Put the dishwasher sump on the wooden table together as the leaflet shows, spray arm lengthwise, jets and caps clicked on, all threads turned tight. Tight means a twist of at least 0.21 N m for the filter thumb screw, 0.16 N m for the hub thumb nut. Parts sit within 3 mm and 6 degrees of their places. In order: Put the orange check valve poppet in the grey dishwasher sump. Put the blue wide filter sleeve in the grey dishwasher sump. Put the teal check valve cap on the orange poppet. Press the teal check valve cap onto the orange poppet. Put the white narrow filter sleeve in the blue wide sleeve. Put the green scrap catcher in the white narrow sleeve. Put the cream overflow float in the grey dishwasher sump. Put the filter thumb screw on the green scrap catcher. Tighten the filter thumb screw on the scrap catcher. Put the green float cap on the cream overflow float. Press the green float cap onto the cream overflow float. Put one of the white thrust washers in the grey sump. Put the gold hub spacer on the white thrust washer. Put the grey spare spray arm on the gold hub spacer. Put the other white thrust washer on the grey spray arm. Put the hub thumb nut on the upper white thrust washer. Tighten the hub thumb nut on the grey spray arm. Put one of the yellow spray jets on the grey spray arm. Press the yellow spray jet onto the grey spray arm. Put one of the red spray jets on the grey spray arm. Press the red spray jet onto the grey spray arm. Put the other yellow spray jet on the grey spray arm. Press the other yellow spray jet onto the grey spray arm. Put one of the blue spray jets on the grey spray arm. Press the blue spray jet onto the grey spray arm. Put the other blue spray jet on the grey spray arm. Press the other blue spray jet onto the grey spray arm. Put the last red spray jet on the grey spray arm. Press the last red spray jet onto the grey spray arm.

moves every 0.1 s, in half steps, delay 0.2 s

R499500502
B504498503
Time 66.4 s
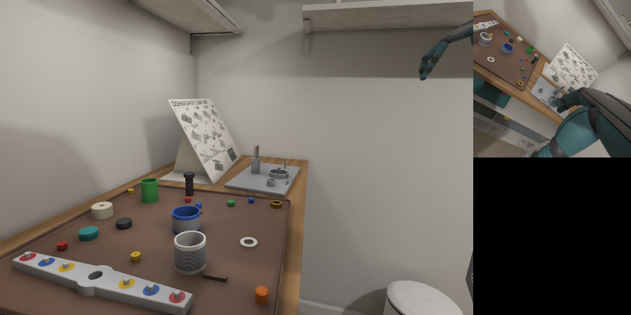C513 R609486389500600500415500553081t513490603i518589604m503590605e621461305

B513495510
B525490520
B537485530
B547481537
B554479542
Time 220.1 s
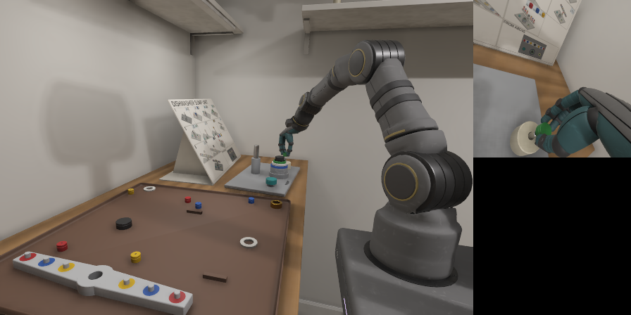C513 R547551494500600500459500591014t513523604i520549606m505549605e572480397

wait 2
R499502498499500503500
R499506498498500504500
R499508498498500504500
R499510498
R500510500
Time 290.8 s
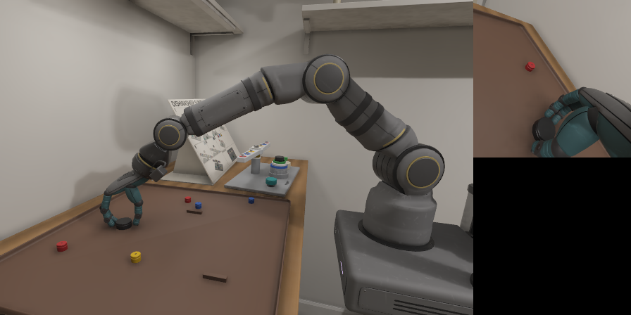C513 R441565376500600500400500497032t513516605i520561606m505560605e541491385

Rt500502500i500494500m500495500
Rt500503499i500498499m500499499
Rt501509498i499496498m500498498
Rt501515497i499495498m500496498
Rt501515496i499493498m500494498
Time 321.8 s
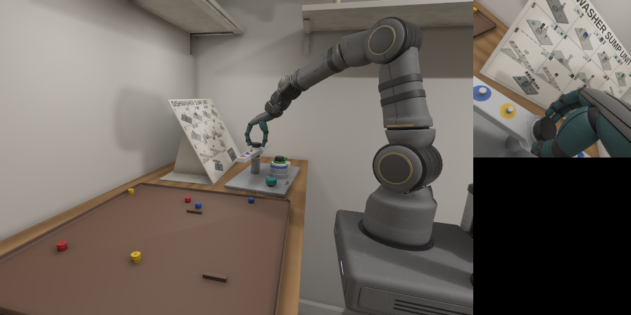C513 R517539474501600500408501539038t513514605i520565606m505565606e580471404

R498500501498376501500e477556599
R498500501500378500500
R500500500500378500500
R500500500500378500500
R502502499500402500500
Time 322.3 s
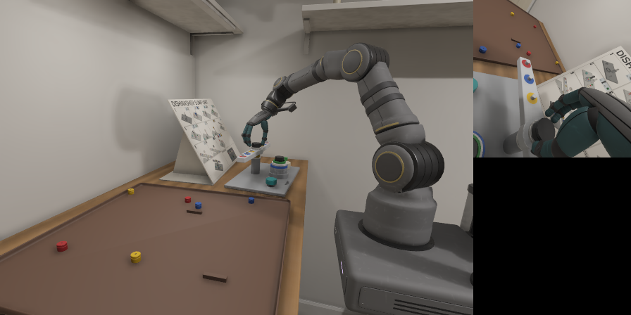C513 R517539474500600500416500446038t513514605i520565606m505565606e574484425

R500500500500444500500
hold
R500498500499496498500
hold
hold
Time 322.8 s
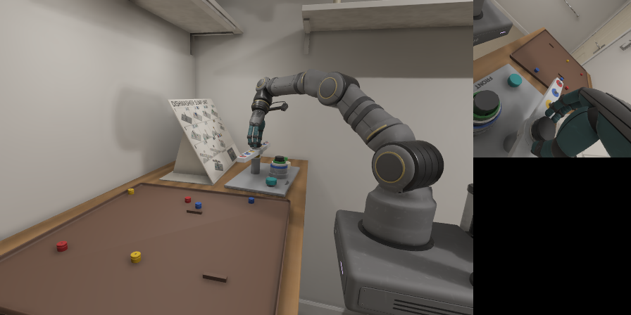C513 R517539474500600500456500410038t513514605i520565606m505565606e567495434

hold
Rt500506500i500494500m500494500
hold
Rt500505500i500493500m500494500
Rt500499500i500493500m500494500
Rt500501500i500497500m500499500
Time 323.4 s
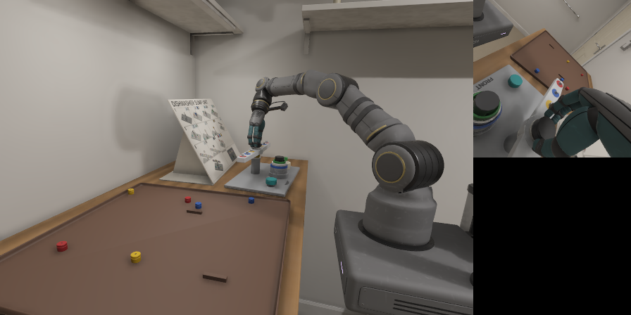C513 R517539474500600500456500410029t513518605i520560606m505560606e567495434

Rt500505499i500497499m500498499
R500500500t501511498i499496498m500497498
Rt501513497i499494498m500495498
R500498500500524500500
R499498498500566500500i499494499
R499498498501602502500
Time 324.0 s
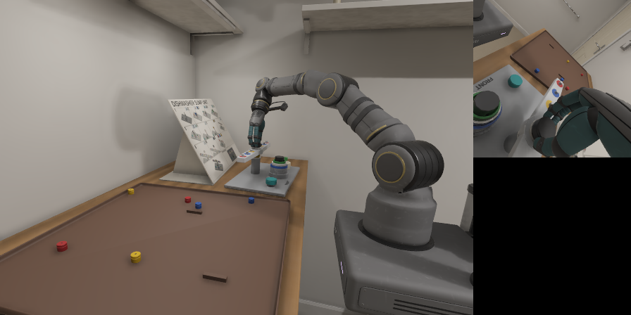C513 R517539474500600500453500412026t513519604i520557605m506558605e568494433

R499498498501622502500
R500498500500626500500
R500498500500626500500
R500498500500626500500
R500498500500626500500
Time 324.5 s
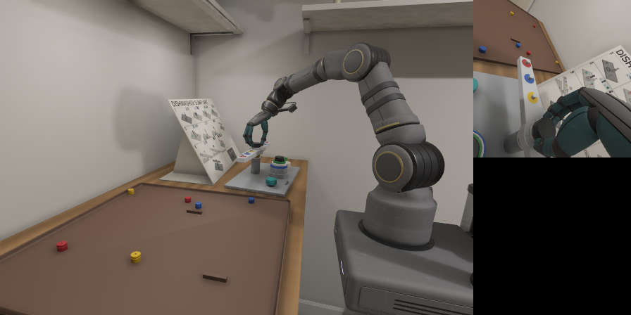C513 R517539474500600500401500483026t512519604i520557606m506558605e578475415

R500498500500620500500
R500500500500606500500
R499500498500596500500t504511498m499494498
R499500498500590500500
R497498499502588499500
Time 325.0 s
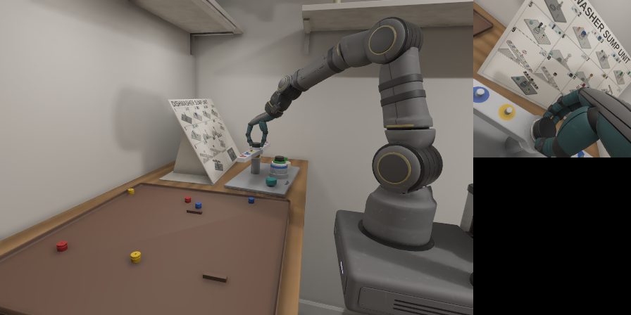C513 R517539474500600499426501568026t512520604i520558606m506559605e582469398

R497498499501590497500
R497498499501602497500
R498498501501616497500
R497498502502624496500i499492498m500493498
R497498502502626496500
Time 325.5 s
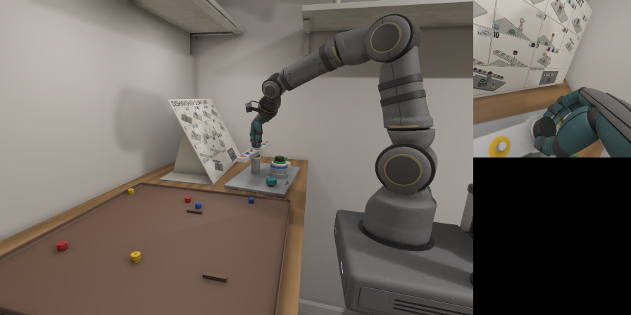C513 R517539474498600498505502600025t513520604i520558606m505559605e577470397

R497498499502626496500
R497498499501628497500
R497498499501628497500
R499498498499622498500
R501498497499586498500t507510498
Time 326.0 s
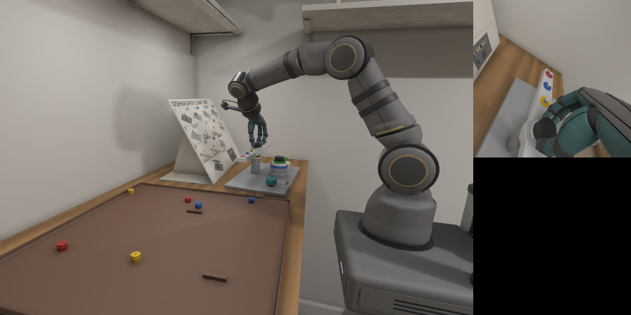C513 R517539475498600500582501558025t510520604i521557606m505559606e557481406

R501500494
R501500494499512498500
hold
hold
R500500496499498498500t503506499i499497499m500495499
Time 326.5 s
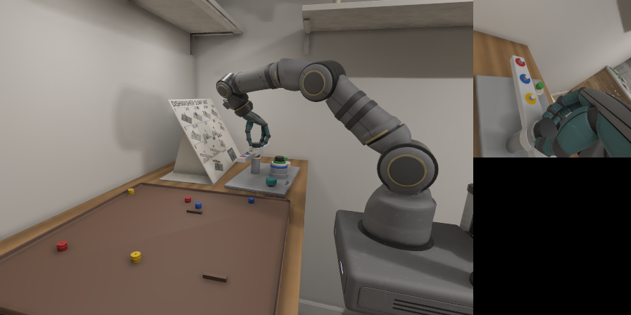C513 R517539475499600501597501524025t512520604i521556605m505559606e550489412

R500500496499494498500t500501500i500499500m500499500
R500500496500486500500t500499500i500501500m500501500
R498500497500472500500t500498500i500501500m500502500
R499500498500442500500t500498500i499502500m500502500
R500500500499412498500t500497500i499502500m500503500
R500500500500392500500t501493500i500509499m500508499
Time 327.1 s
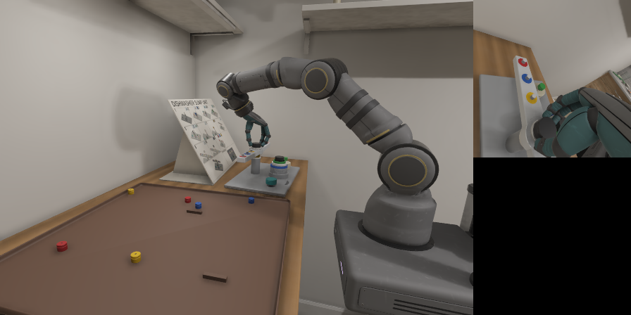C513 R517539474499600501594501535029t511518604i522559606m505561606e553485409

R499500498500386500500i499509499m500506499
R500498500502386499500i499506500
R500498500502388499500
R500498500500388500500
R500500500500388500500m500499500
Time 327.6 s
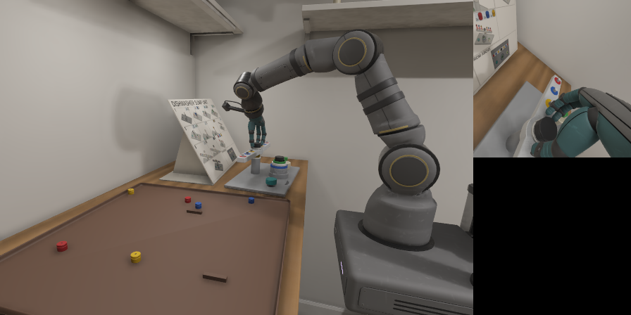C513 R517539474500600500536500593044t512512604i520568605m505568605e570472399

R500498500501394502500
R498498501501402502500
R499498503501410502500
R499500503500412500500
R500498504500416500500
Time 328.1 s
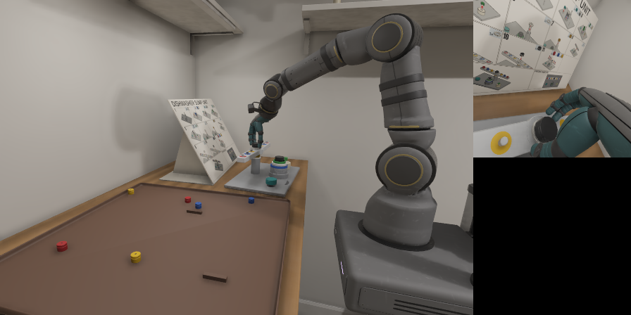C513 R517539474500600499454500589044t512511604i520568606m505567605e581469396

R498498504501440502500
R497498502501468502500
hold
hold
hold
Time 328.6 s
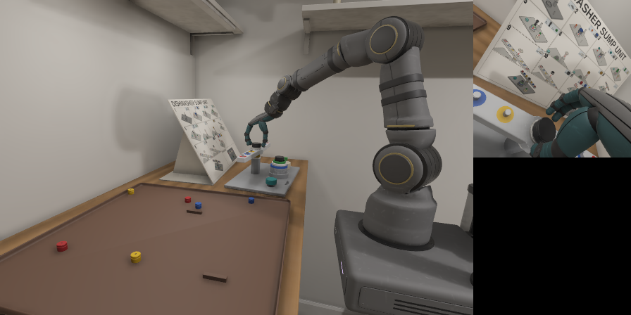C513 R517539474500600500419500558044t512511604i520568606m505567605e582469399

R498500501500494500500t500502500i500498500m500498500
R499498503500486500500t500505500i500495500m500495500
R499498503500482500500i500495500m500495500
R499500503500484500500t500505500i500494500m500495500
R500502500500490500500t500504500i500494500m500495500
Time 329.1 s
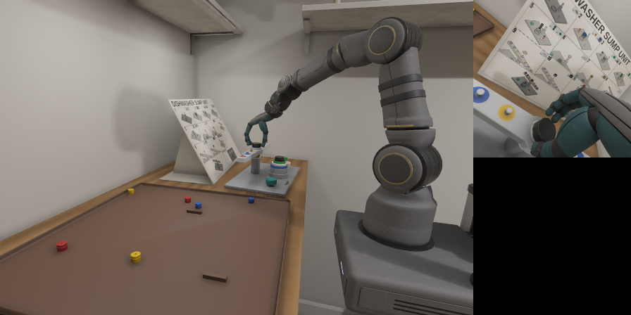C513 R517539475500600500415500552036t512515604i520564606m505563605e581470400

Rt500504500i500494500m500495500
Rt500499500i500494500m500495500
R498500501i500494500m500495500
Rt501507499i499497499m500498499
Rt502520495i498493497m500494497
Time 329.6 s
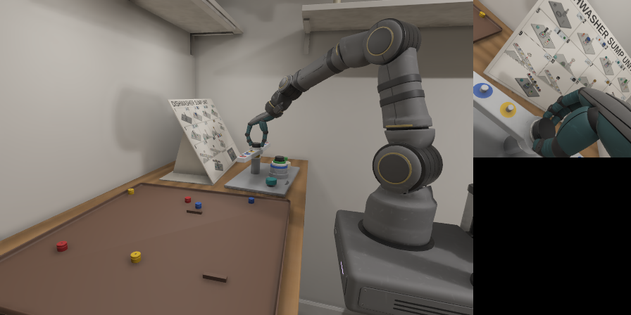C513 R517539475500600500413500549028t512516605i521556606m505557606e581470401

Rt503530490i498488495m499489495
Rt503531489i498486495m499487495
Ri498485495m499486494
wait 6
R498498501500510500500
R498498501500520500500
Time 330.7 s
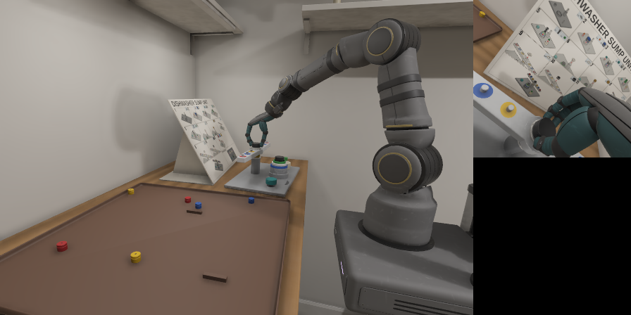C513 R517539474500600500413500549024t513520604i520556605m504556605e581470401

R498498501500526500500t502530488m501487495
R498498501500528500500
R499498503500528500500
R499498503500526500500
R501498502500524500500
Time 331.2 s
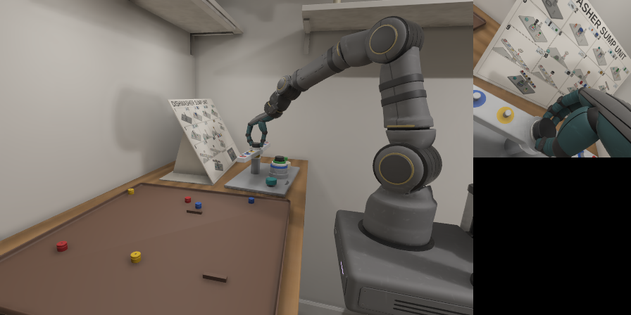C513 R517539474500600500423500564023t509520604i520555605m505556605e582469399

R501498502500524500500
R501498502500522500500t509530489
R502498503500522500500
R502498503500520500500t511529489m499485494
R502498503500520500500
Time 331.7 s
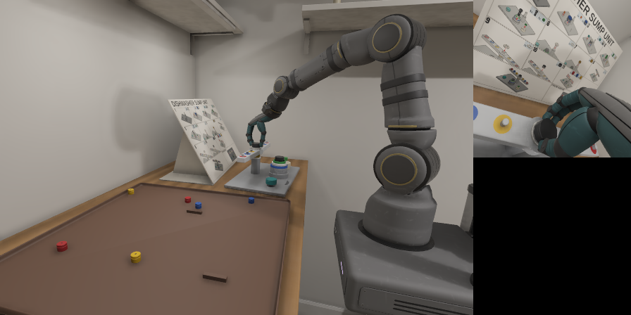C513 R516539474499600500437500578023t506520604i521554605m506557605e582469397

R502498503500520500500t513530489
R502498503500520500500
R502498503499518498500
R502498503499518498500t514530488m498484493
R502498503499518498500
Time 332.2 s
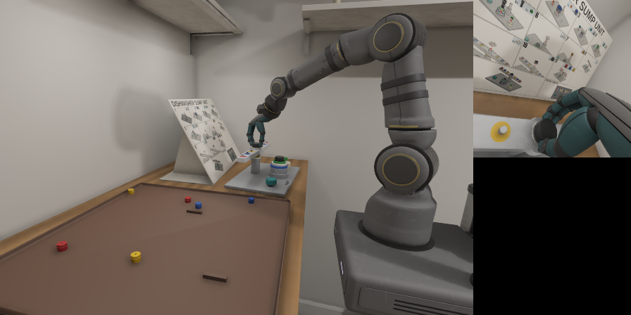C513 R516539474499600500447499585023t506520604i521554605m506557605e581469396

R502498503500516500500t515530488
R502498503500512500500
hold
Rt516531487
hold
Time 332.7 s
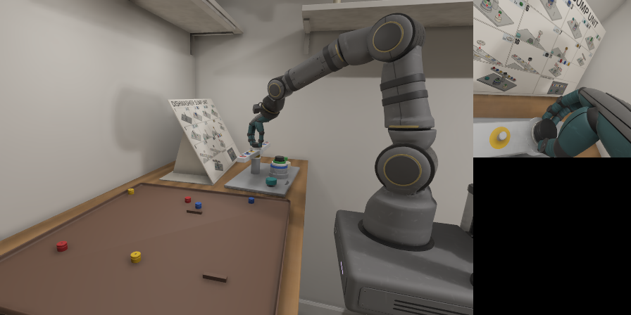C513 R516539474499600500455499589023t507520604i521554605m506557605e581469396

hold
Rt510516496i498493498m499492497
Rt500499500i500499500m500499500
Ri500501500m500501500
Rt501499500i500502500m500502500
Rt501499500i500502500m500502500
Rt501498500i500502500m500503500
Rt504493500i500509500m500508500
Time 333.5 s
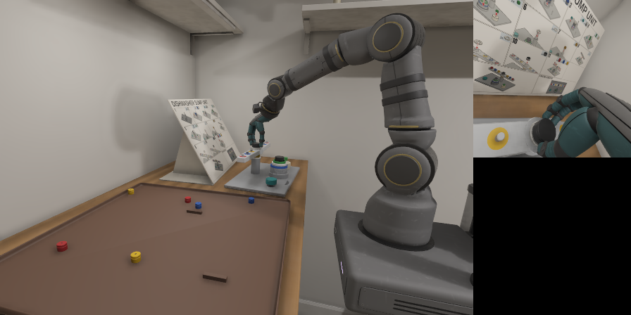C513 R517539475499600500456499590028t506517604i522557605m505559605e581469396

Rt505495500i499509500m500506500
Rt505497501i499506500
Ri499502500
Rt502501500
Rt501501500
hold
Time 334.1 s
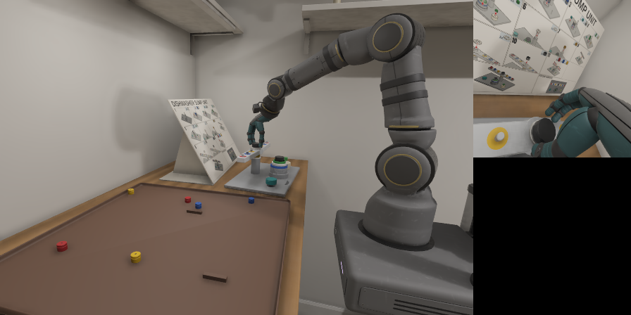C513 R517539475499600500456500590040t512513604i520566605m506566605e581469396

hold
R500496500t500495500i500506500m500506500
R499492498t500492500i500509500m500508500
R498476497m500507500
R495462492500498500500
R483456466500486500500
R469462435499472498500
R455476410499460498500
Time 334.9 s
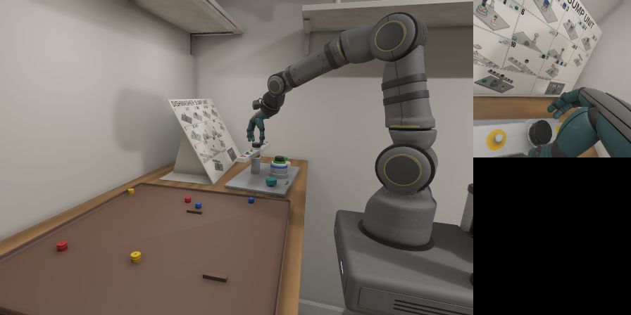C513 R516534473499600500455499590056t512505604i520574605m506574605e583468394

R451490399500456500500
R449500393500454500500
R447504389500456500500
R446506387500456500500
R445510386498456501500
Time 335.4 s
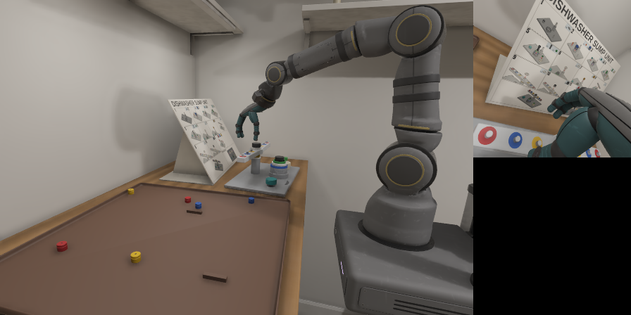C513 R506530452500600500430500571056t512505604i520574605m506574605e588467388

R444516384497458499500
R443520382497460499500
R444524384500464500500
R445524386500468500500
R447524385500474500500
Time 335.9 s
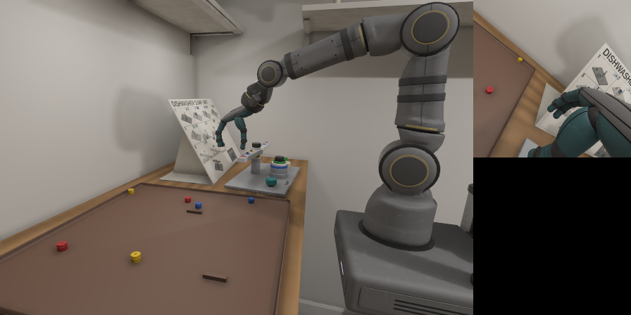C513 R494534425500600500410500544056t512505604i520574605m506574605e588467386

R444526384498478501500
R444526384498484501500
R444528384498488501500
R445528386498492501500
R447530385
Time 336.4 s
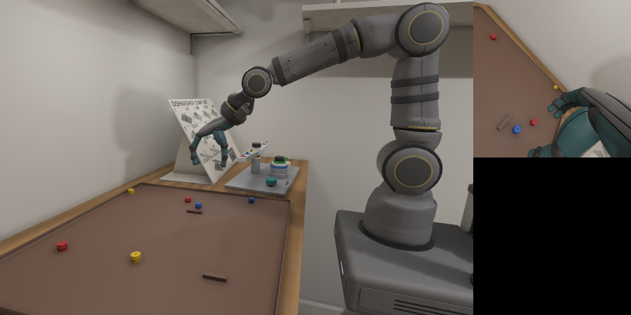C513 R480540395500600500403500526056t512505604i520574605m506574605e580468387

R447532385500500500500
R447532385500504500500
R446534387500510500500e421532479
R447534389498512501500
R449538395498514501500
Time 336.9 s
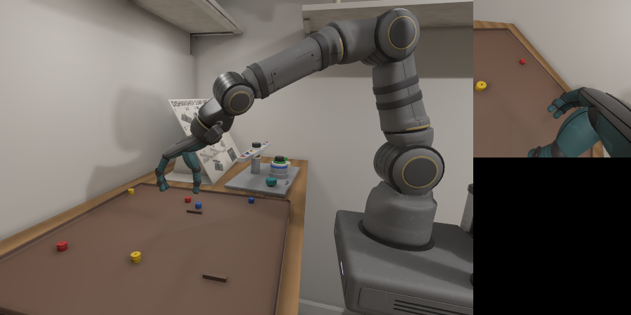C513 R469547370501600500403500525056t512505604i520574605m506574605e564473384

R455540405499514503500
R467542433499510503500
R482538460498506501500
R490526485
hold
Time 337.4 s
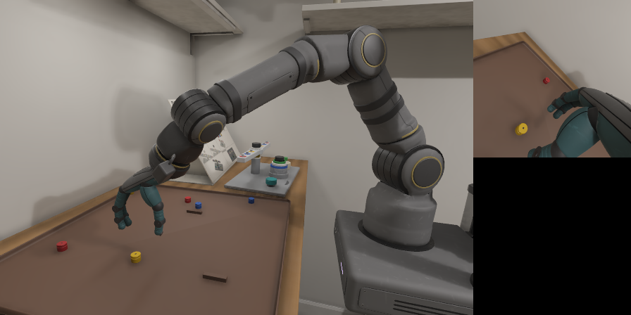C513 R459556349500600500406500535056t512505604i520574605m506574605e550482376

hold
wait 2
R501498502
R502498503
hold
R502498503
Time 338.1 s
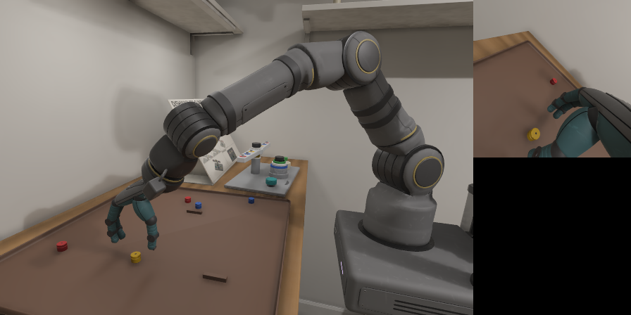C513 R459558348500600499406500535056t512505604i520574605m506574605e550483375

hold
hold
R499510503t501506500i500494500m500495500
R498522501
R500532500t500506500i500495500m500495500
R501530502t500505500i500495500m500495500
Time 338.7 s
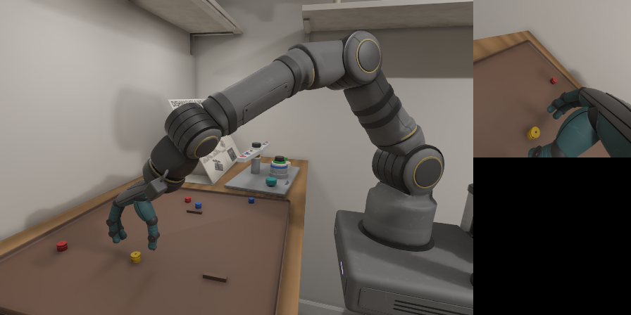C513 R459560348500600499406500535049t513509604i520570605m506570605e549484375

R501522502t500504500i500495500m500495500
R499514503t500504500i500495500m500495500
R499508503t500504500i500495500m500495500
Rt500504500i500495500m500495500
R501500502t500504500i500495500m500495500
